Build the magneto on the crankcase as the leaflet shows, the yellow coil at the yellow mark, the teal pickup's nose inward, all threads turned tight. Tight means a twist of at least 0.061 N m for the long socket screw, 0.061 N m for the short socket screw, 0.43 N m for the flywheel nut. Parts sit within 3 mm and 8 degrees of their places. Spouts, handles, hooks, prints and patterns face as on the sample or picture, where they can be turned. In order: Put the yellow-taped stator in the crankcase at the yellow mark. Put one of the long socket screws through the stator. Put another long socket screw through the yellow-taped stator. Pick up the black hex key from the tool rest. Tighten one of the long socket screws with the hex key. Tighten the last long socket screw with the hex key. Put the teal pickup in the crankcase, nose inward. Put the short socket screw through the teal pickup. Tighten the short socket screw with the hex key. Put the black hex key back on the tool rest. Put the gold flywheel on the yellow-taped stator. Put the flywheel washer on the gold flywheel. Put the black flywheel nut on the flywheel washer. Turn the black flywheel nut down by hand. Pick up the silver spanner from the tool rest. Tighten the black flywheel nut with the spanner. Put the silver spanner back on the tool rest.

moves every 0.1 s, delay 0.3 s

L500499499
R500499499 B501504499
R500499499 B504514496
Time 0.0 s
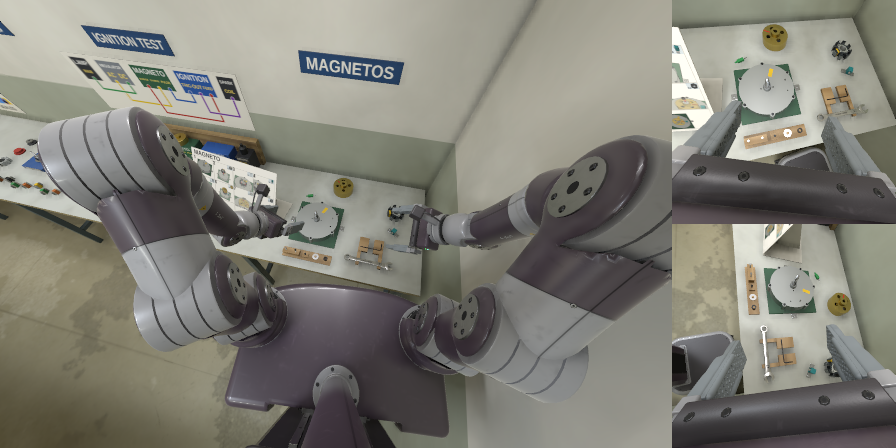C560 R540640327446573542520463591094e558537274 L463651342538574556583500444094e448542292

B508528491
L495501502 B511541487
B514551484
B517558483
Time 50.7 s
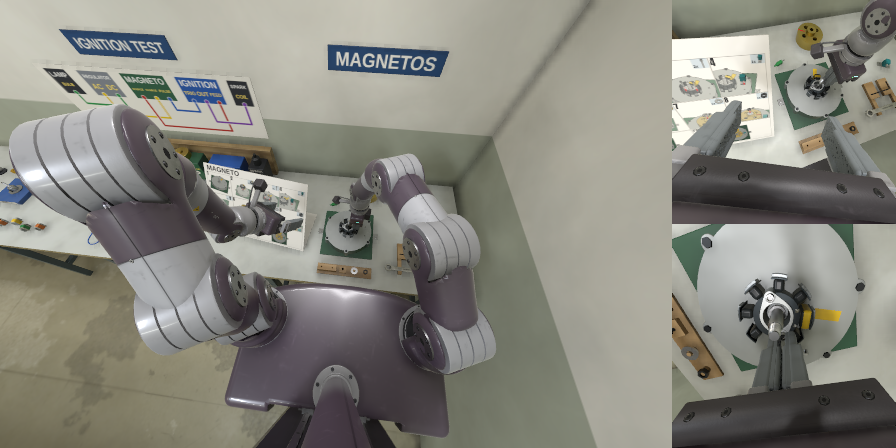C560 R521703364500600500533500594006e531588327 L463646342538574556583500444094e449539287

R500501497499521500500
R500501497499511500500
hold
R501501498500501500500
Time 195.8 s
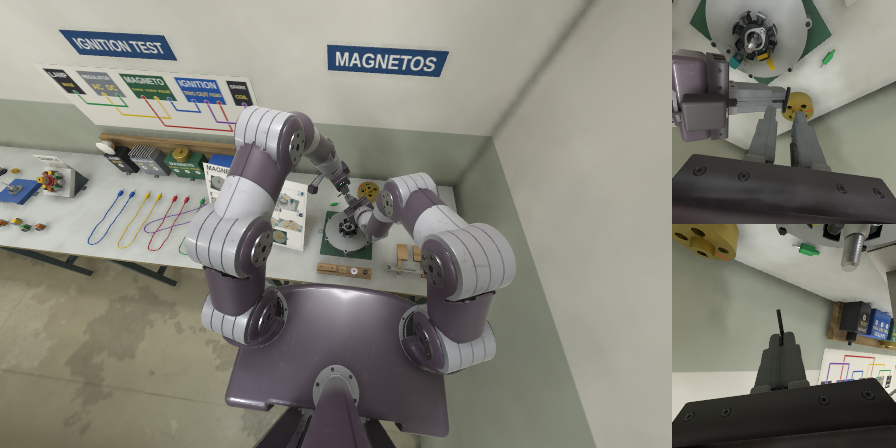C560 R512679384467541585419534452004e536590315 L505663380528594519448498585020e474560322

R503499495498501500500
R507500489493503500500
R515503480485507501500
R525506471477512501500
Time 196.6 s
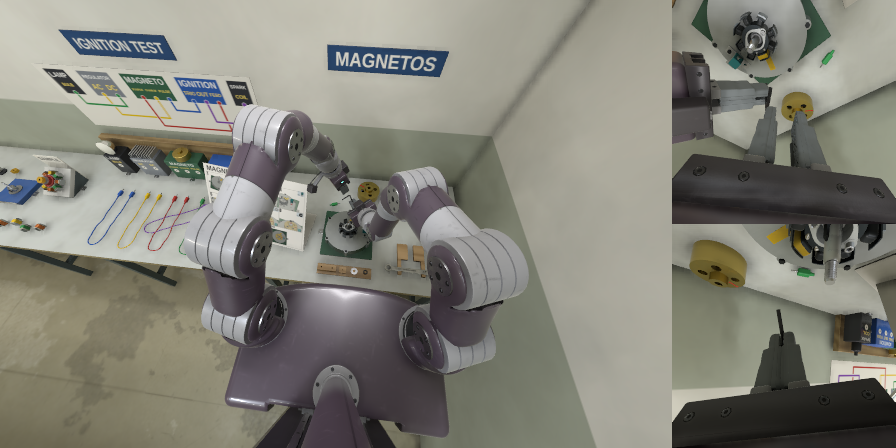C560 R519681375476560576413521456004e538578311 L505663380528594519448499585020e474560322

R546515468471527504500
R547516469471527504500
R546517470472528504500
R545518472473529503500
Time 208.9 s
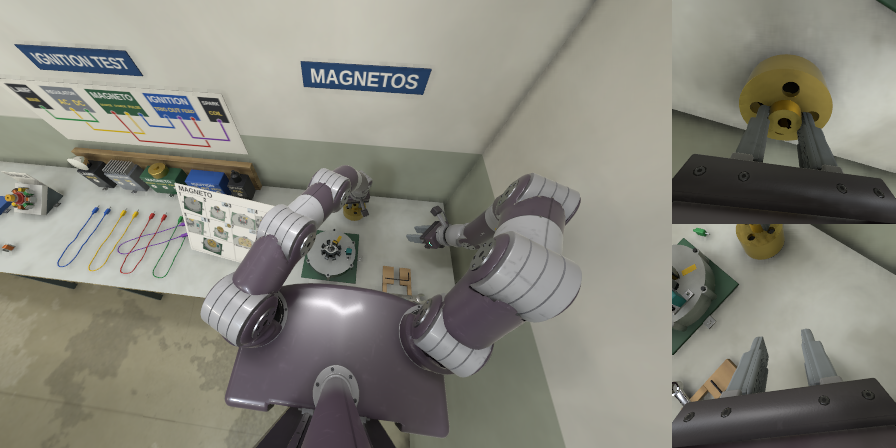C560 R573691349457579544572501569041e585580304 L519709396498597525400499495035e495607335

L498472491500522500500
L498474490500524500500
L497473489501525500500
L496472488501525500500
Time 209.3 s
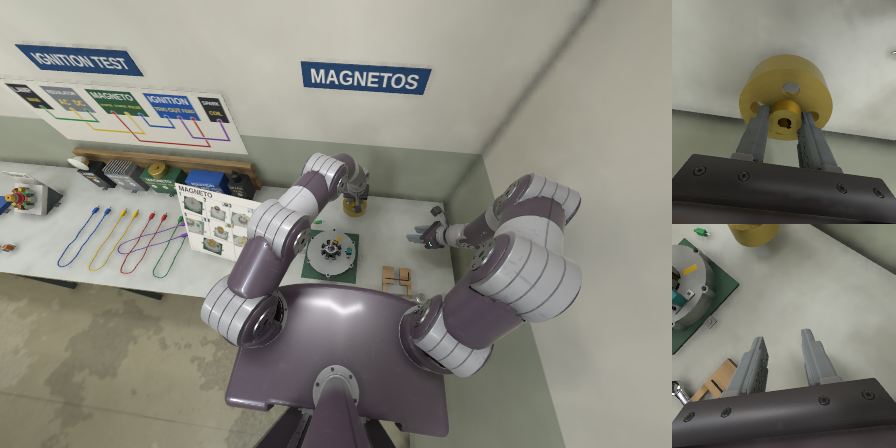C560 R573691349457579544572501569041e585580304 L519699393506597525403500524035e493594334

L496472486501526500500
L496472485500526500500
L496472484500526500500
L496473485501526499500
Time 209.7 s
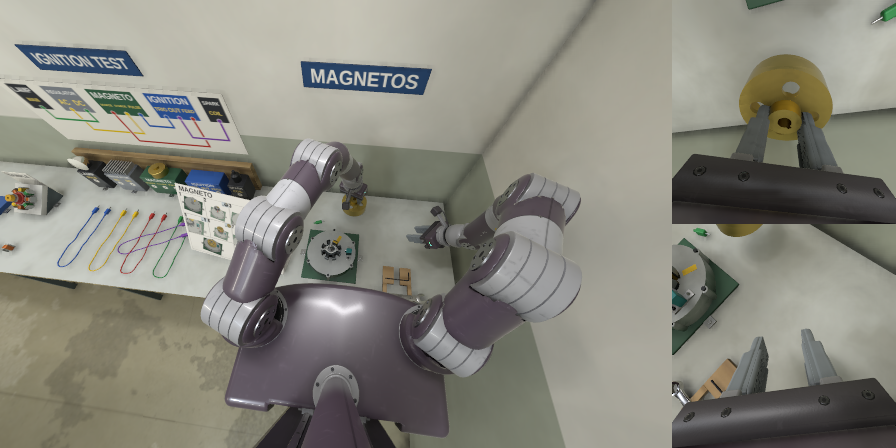C560 R573691349457579544572501569041e585580304 L518689388515597521418500557035e489583332

L495475484501525499500
L495476485501523500500
L496480488500518500500
L498485493500512500500
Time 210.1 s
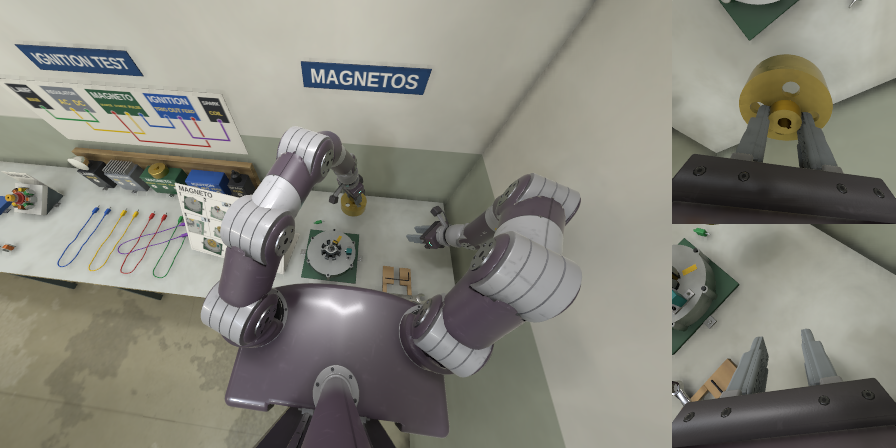C560 R573691349457579544572501569041e585580304 L517680382522597514445500583035e485575329

L498491496500506499500
L499494498
hold
hold
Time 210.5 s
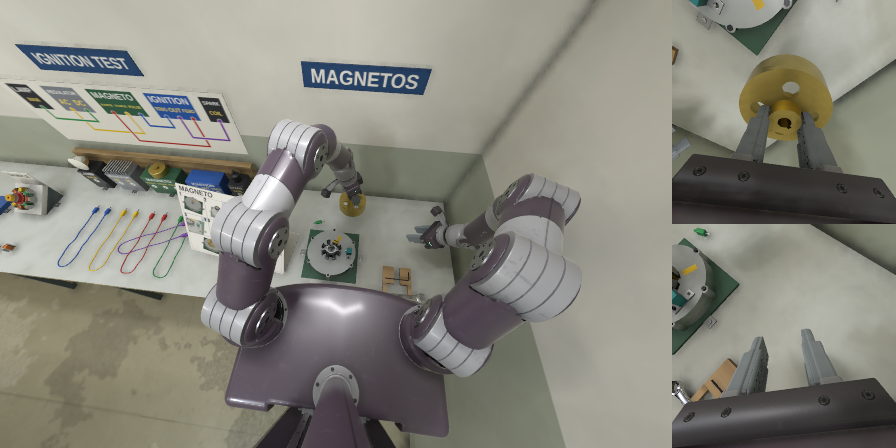C560 R573691349457579544572501569041e585580304 L516676379524597510462500592035e483571327

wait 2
B496502500
B486508500
B472515500
B459522500
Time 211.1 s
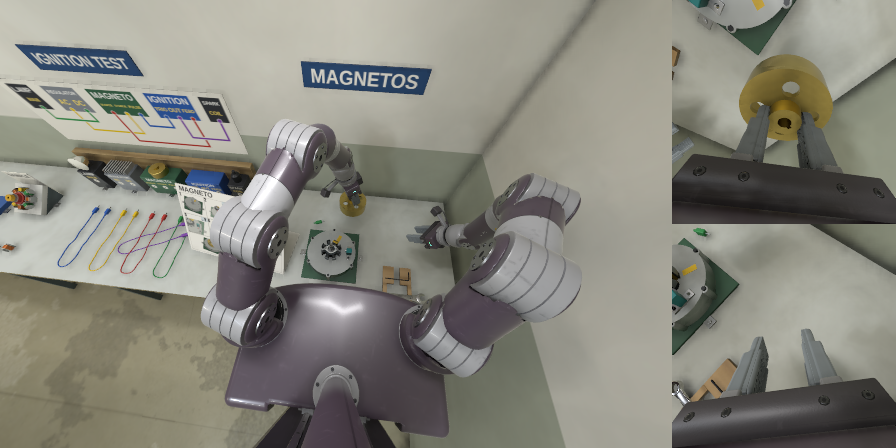C560 R573691349457579544573501569041e584580304 L516676378524597509462501592035e482571327

B453525500
L497494495501500500500 B454525500
B462521500
B474514500
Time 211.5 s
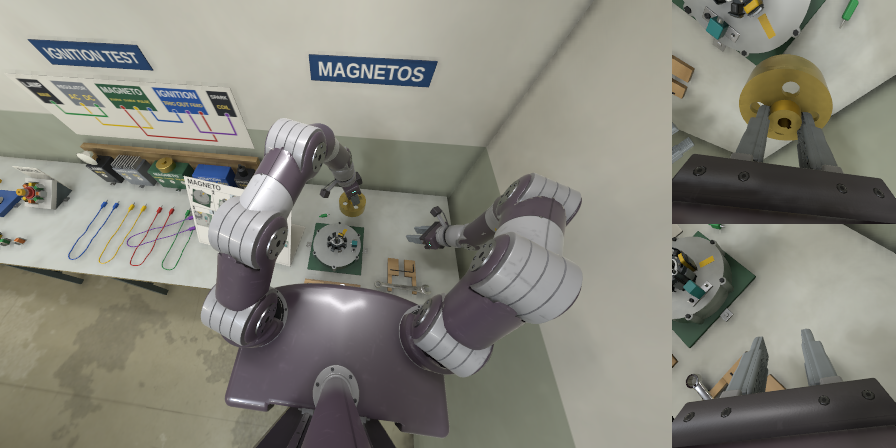C560 R572691348457579544572501569041e584580303 L515676377524597510462500592035e482570326

L502499505 B489506500
hold
hold
hold
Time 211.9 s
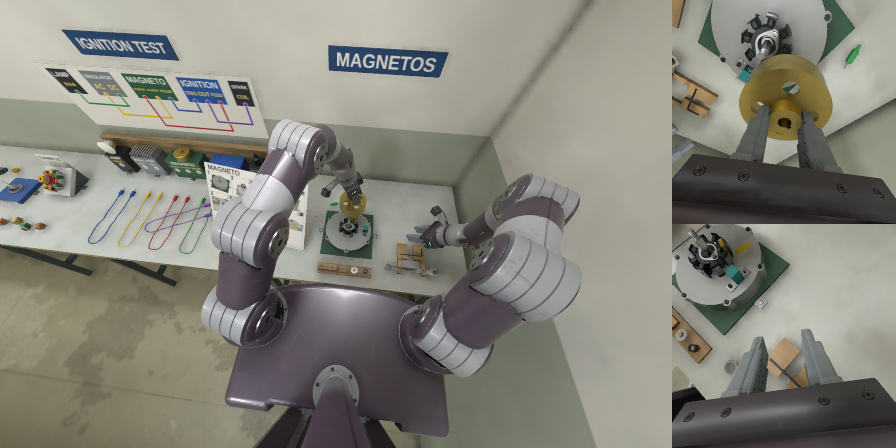C560 R574691350457579545573500569041e586581307 L517675380524596510462500592035e484571330

hold
hold
hold
hold
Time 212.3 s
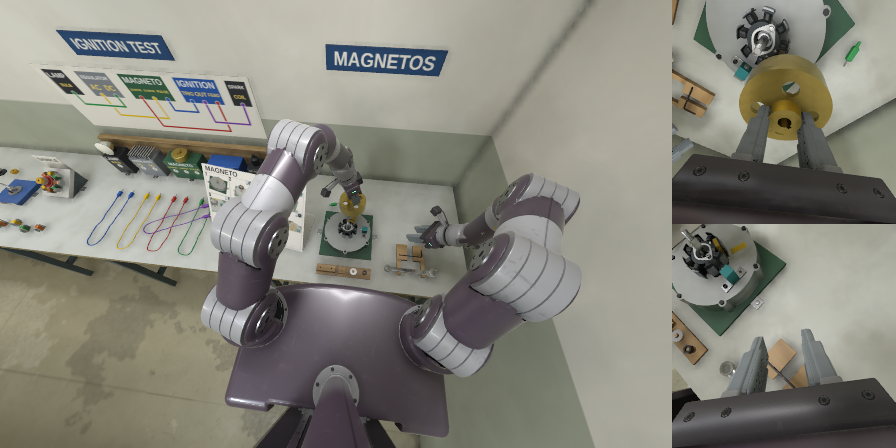C560 R573691349457579544572501569041e584580303 L516676378524597510462500592035e482571326

hold
hold
L498495498500501500500
L498494496500504500500
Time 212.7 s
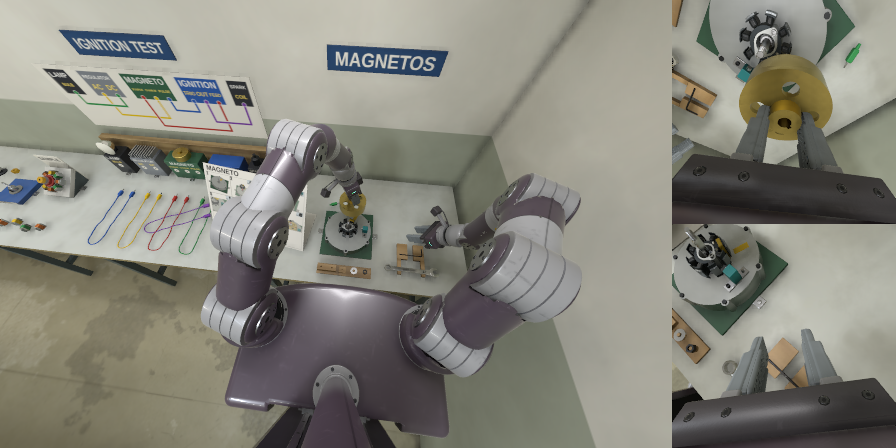C560 R573691349457579544573501569041e585580304 L516676378524597510462500592035e483571327

L498493495500509499500
L498493493501516499500
L497493491501523500500
L496494488501527500500
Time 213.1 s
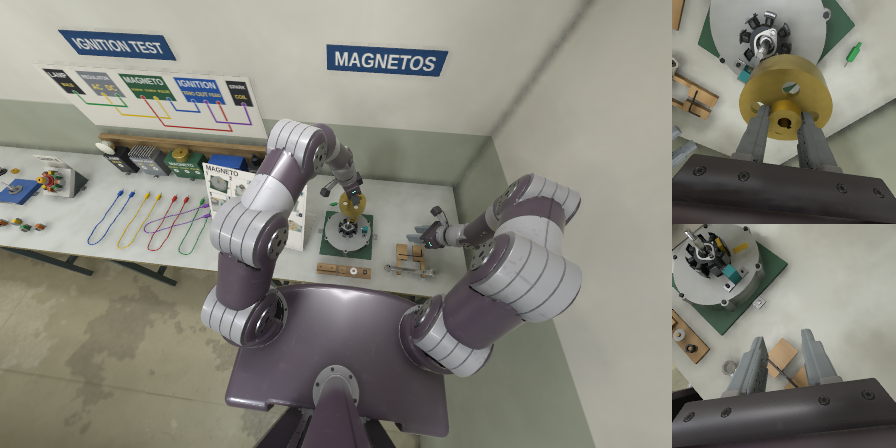C560 R573691349457579544573501569041e585580304 L516675378525597508468500595035e482571327

L496496487500528500500
L496499486500529500500
L495500486500529499500
L495501487501528499500
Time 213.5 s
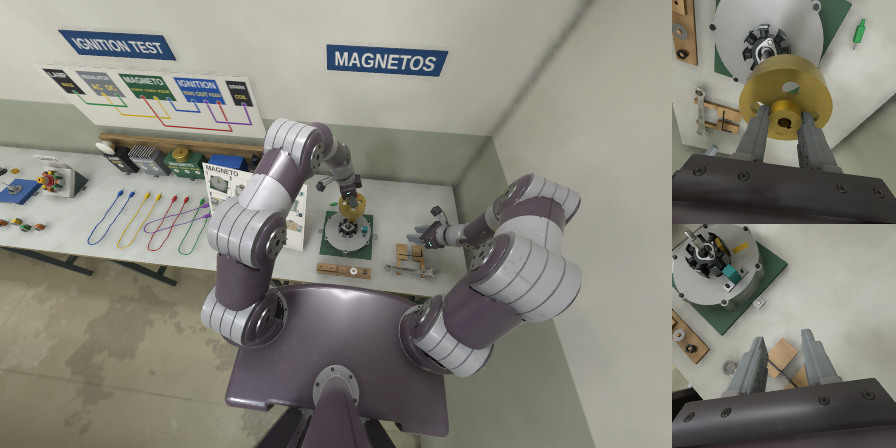C560 R573691349457579544572501569041e585580304 L515675373526597499504500600035e481571327

L496500488501526500500
L496500488501525500500
L496501489500524499500
L496504490500523499500
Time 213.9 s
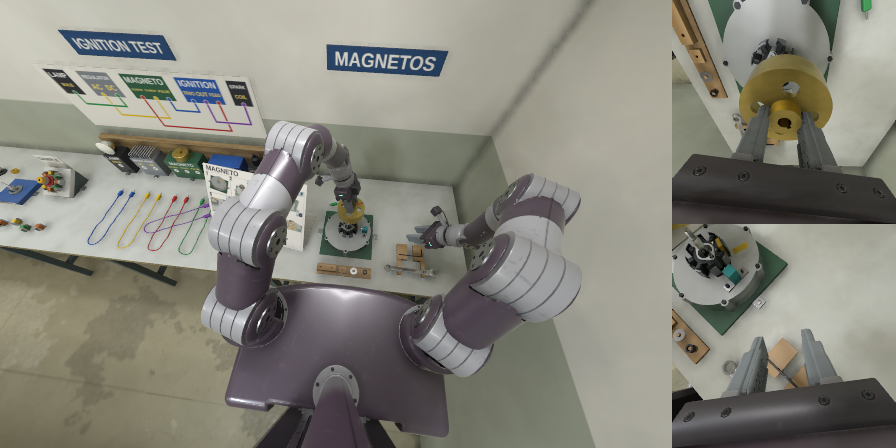C560 R573691349457579544573501569041e585580304 L514677368523597489544500590035e482573328

L497507492500522500500
L497512494501516500500
L498515496500510500500
L498514497
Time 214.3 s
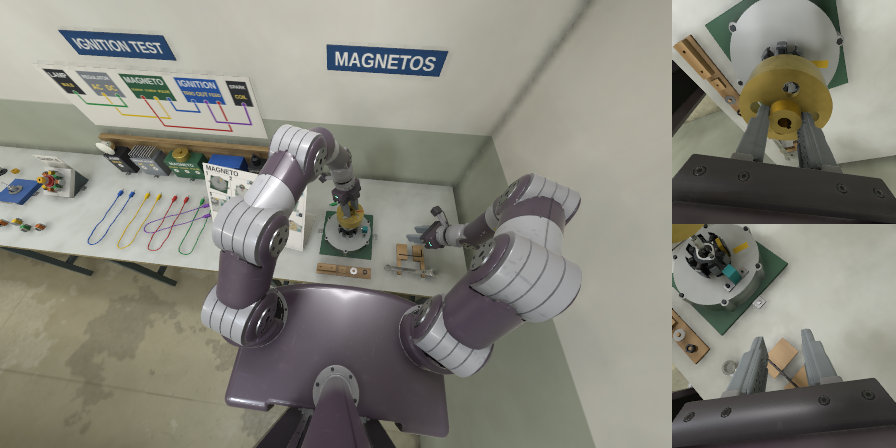C560 R573691349457579544573501569041e585580304 L513680365518596481572500569035e483576330

L498509498
L498502499501500499500
hold
L499495499
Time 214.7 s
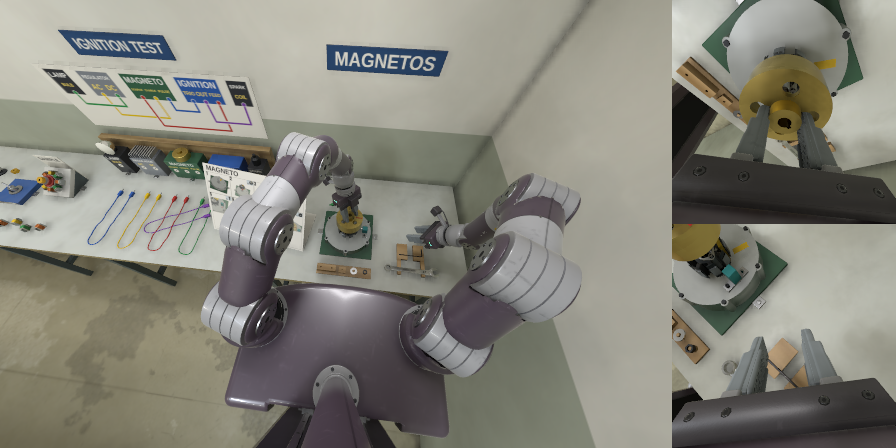C560 R573691349457579544573501569041e585580304 L512687364516596479578500562035e484581331

hold
hold
L498498498500501502500
L497501497
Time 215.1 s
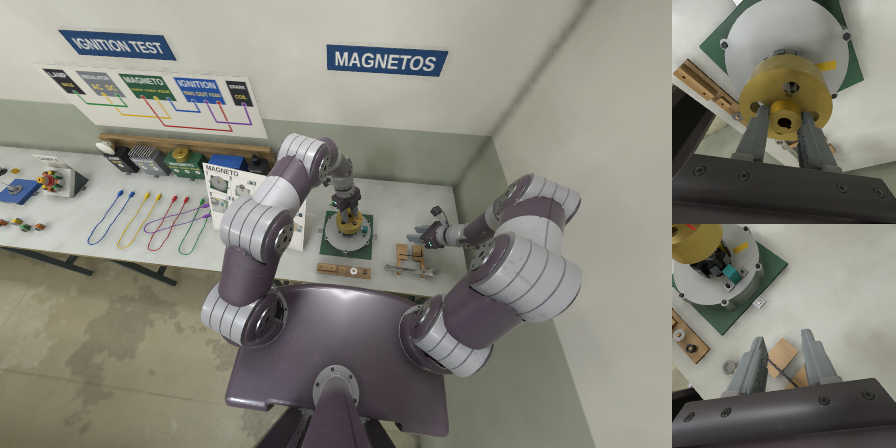C560 R573691349457579544573501569041e585580304 L512688364517597480578499562035e484581331

L498503498500501502500
L499504499
L499506499
L498510499
L498511500
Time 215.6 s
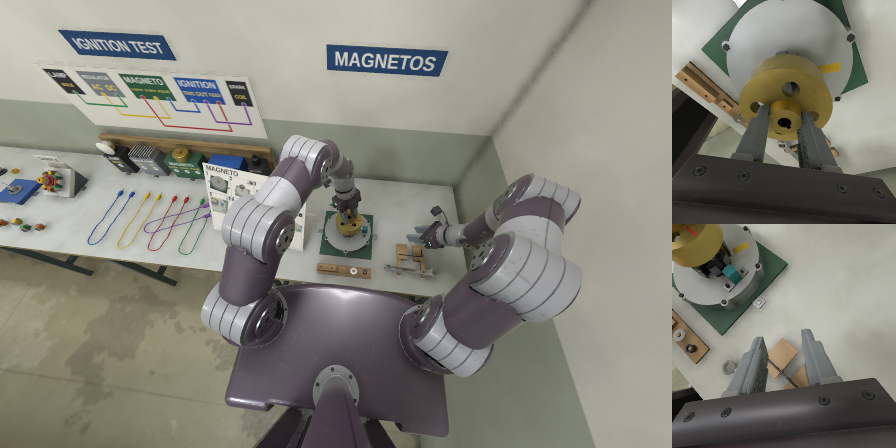C560 R573691349457579544573501569041e585580304 L512690363514597480579502561035e485583332

L498512499
L499509499
L499508499
L499505499
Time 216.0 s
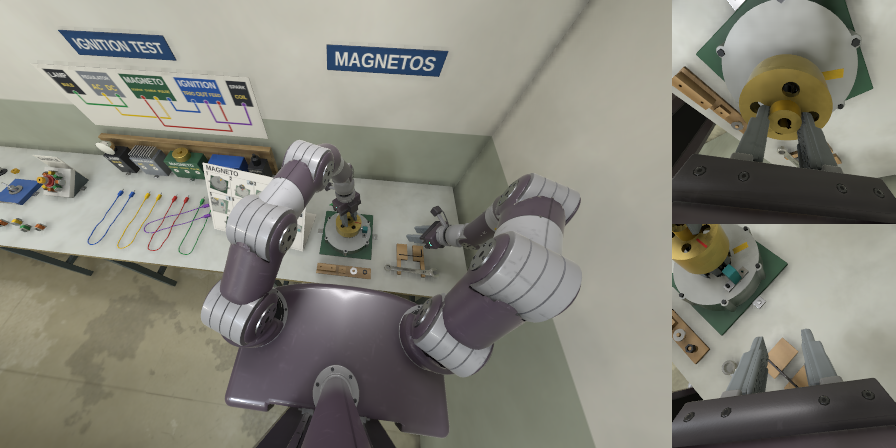C560 R573691349457579544573501569041e585580304 L512696363514597480579502561035e486588333

L498502499
hold
L498497499
hold
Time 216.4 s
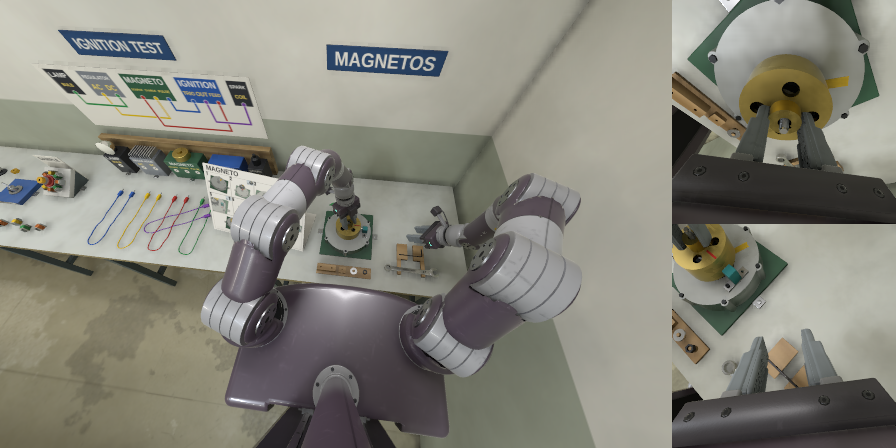C560 R573691349457579544573501569041e585580304 L512701363514597480579502561035e486591334

hold
L499500499501500500520
hold
hold
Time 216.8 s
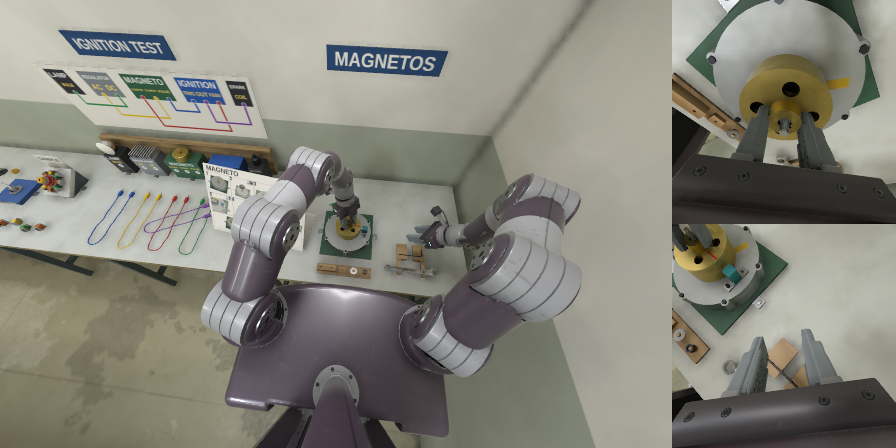C560 R573691349457579544573501569041e585580304 L512701364514597480579501561035e486592334

hold
L499500499
hold
hold
hold
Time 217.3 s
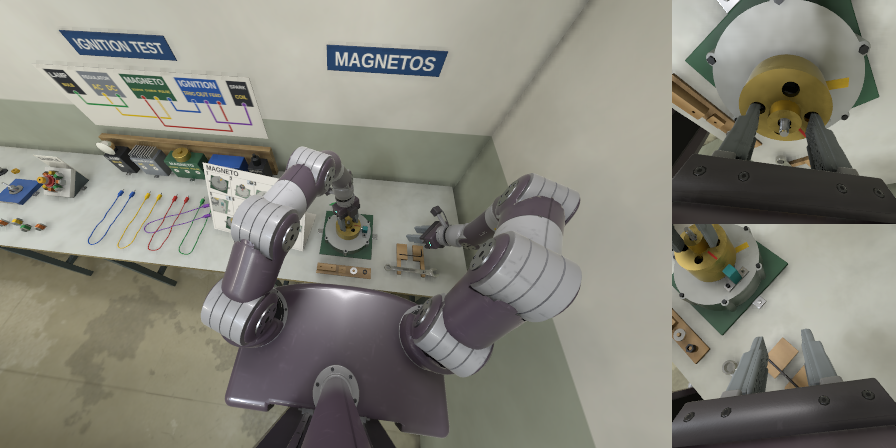C560 R573691349457579544573501569041e585581305 L512701364514597481579501561055e486592334

R495493496501499499500 L499492499
R488487492501498499500 L499482499
R475485484501496499500 L499469499
R463488479501493499500 L498459498499499500500
R452500480501489499500 L498454498499495499500
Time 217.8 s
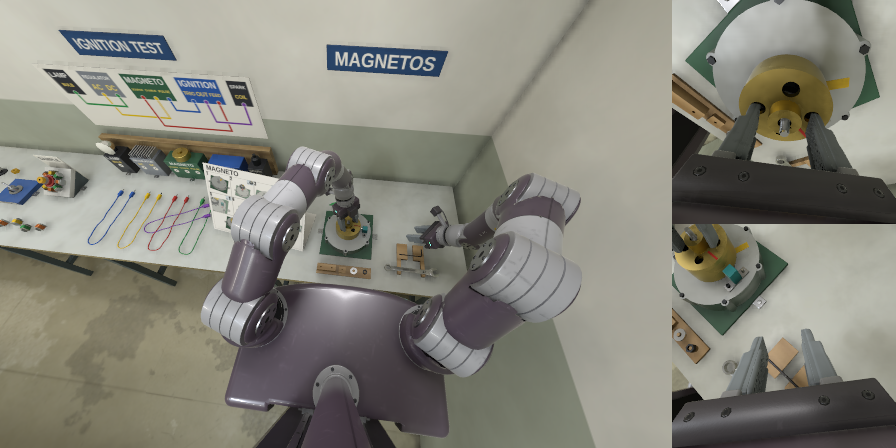C560 R572690348457579545572500569041e583578303 L512699364514597481579501561055e486589333

R447513485501485498500 L497455498498490499500
R445524489502482497500 L495461497496480498500
R445528491502480497500 L492468495494471498500
R446530485501479497500 L487476491492464498500
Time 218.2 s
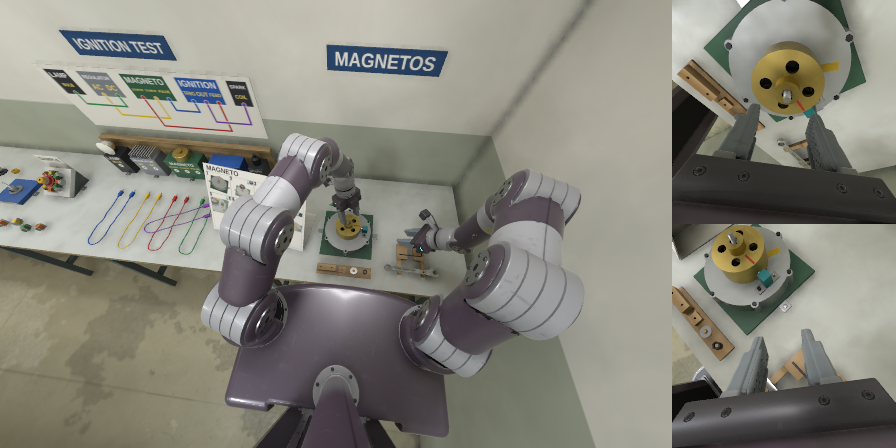C560 R556688342454579540563497577041e573576304 L512683364516597481576500565055e483576330

R449529476500480498500 L483481489490462498500
R456527466497483499500 L480485487489461498500
R465524461495486499500 L479488487488461499485
R476518466496490499500 L479491486488461500500
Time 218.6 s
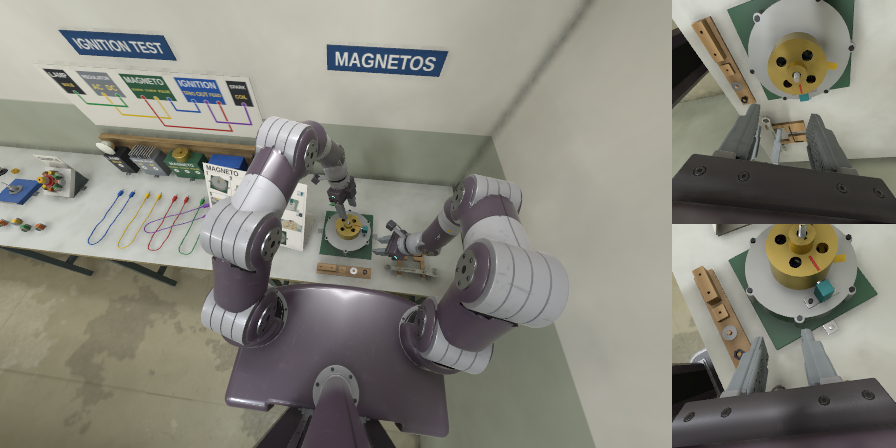C560 R534700336448581527539494592041e560587309 L508671361527595482542505591055e476565325

R486511476497494499500 L479494486488462500500
R494505487498497500500 L479495486487462500500
L479496487486462500500
L479496487486462499500
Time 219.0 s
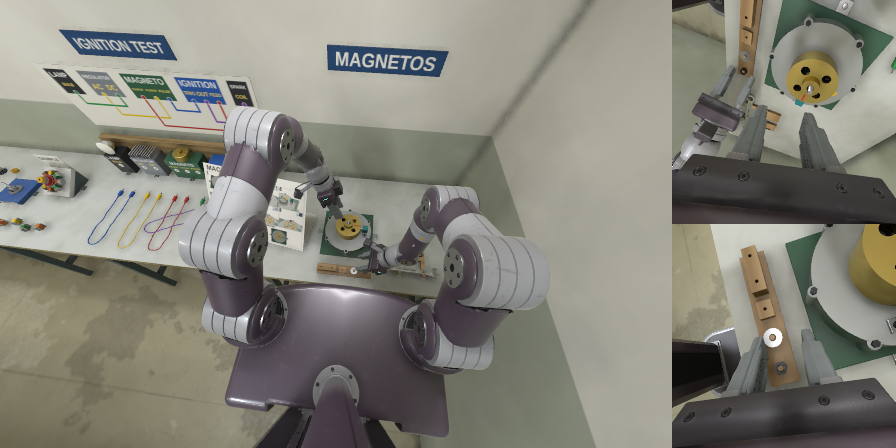C560 R521709323446583514522498598041e552593310 L500666356538592486487521597040e468559321

L479497487485463499500
L479498486485463499500
L480499487484463498500
L480499487484463498500
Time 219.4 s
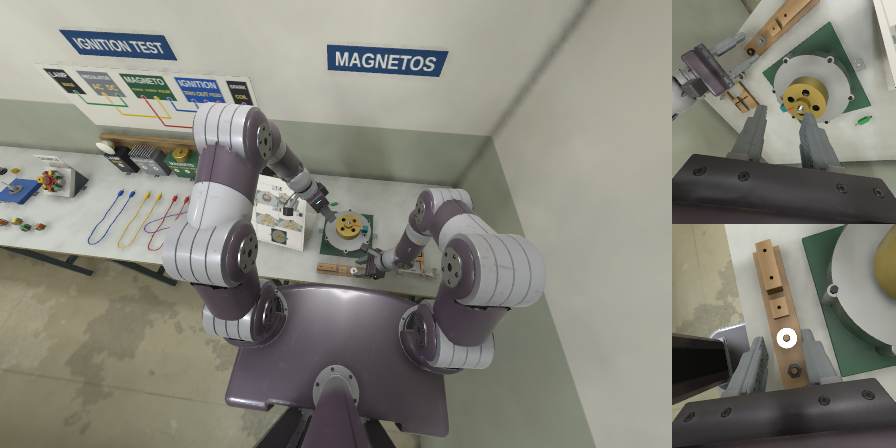C560 R520710321445583511520500598041e552593310 L492665351545589491444536575040e462556318

L480500487484464497500
L480501487484464497500
L481501488483464496500
L481501488483464495500
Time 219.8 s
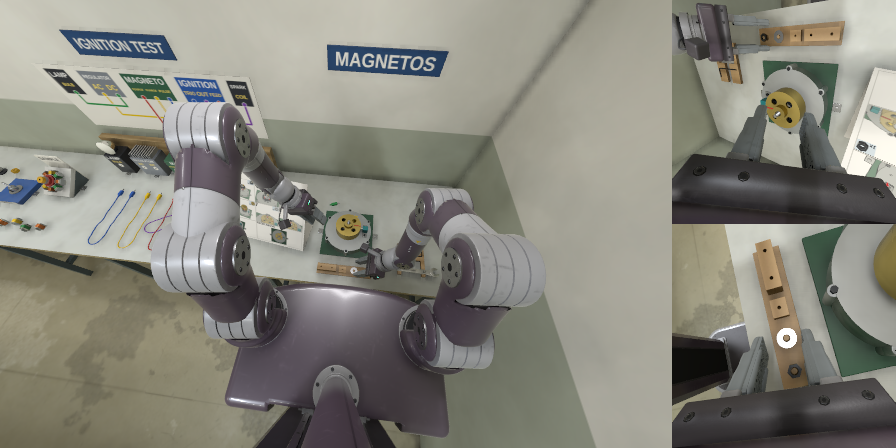C560 R520710321445583511520500598041e552593310 L483665345551586498416550518040e454553314

L481501489484465494500
L480502491484464494500
L479503495484464494500
L477503498485464494500e480502500
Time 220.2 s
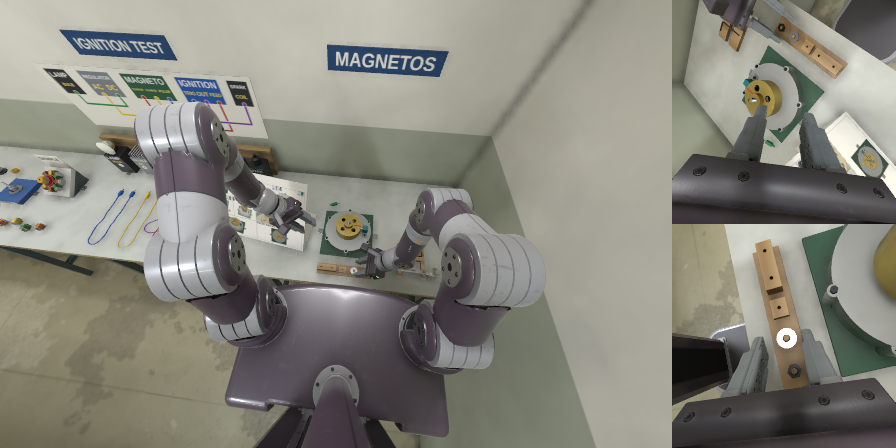C560 R520710321445583511520500598041e552593310 L475665340556583506425554462040e446553312

L475503500486463494500
L474504499486463493500
L475506496486464492500
L478506491485464492500
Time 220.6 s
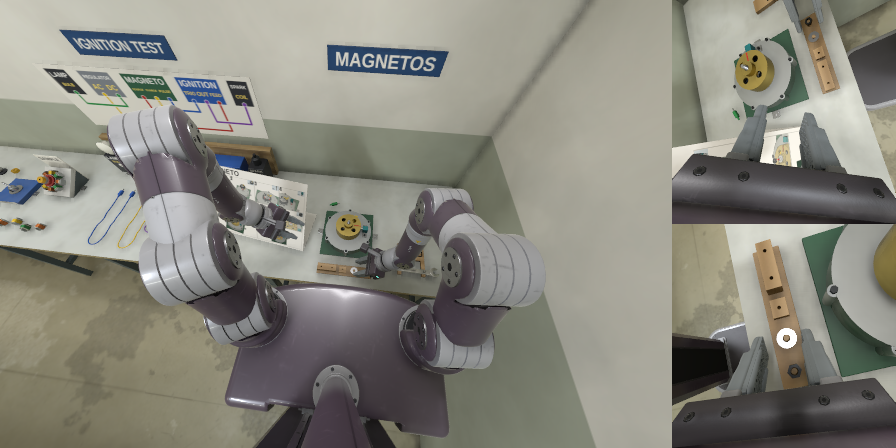C560 R520711321445583511520500598041e552594310 L465667339557580518462546419040e438554311

L481507487484465491500
L488508482484467491500
L495510479484471490500
L501509480486479492500
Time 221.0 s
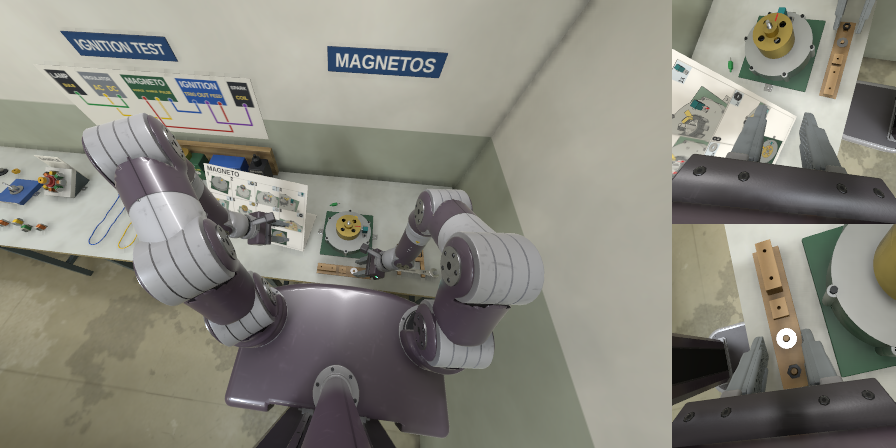C560 R520711321445583511520500598041e553594310 L457670337554579530509530405040e432556309

L503506485490486494500
L503503491495493497500
hold
hold
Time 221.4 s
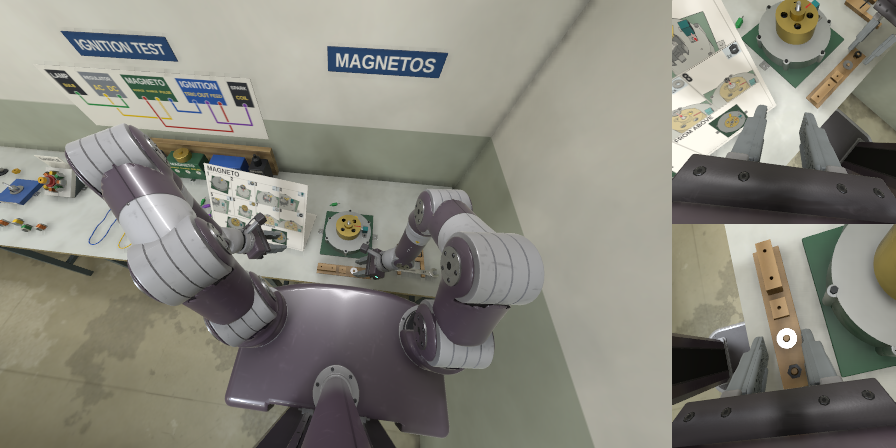C560 R520711321445583511520500598041e553594310 L454674330552579534550505413040e426559308

hold
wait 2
R501500499 L501499499
L502499499
hold
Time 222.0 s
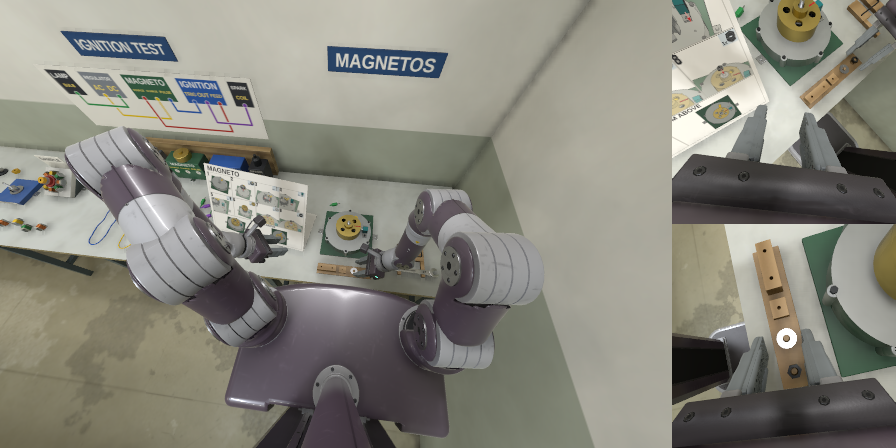C560 R520711321445583511520500598041e553594310 L454674328552579534555500416040e425560308

R501499499
hold
R500500499 Le504499496
R497505500
R494510501
